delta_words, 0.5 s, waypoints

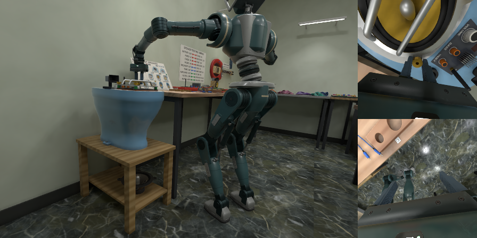R 485 -177 1612, 0 100 -1, 86 0 51, 110. L -270 -9 1237, 0 100 0, -96 0 26, 25. Base. Camera 846, 1 18 98, 100 -5 0

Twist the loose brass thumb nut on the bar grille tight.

R right 0 tipaway 0 L right 1 cw 64 close 25 B500500500
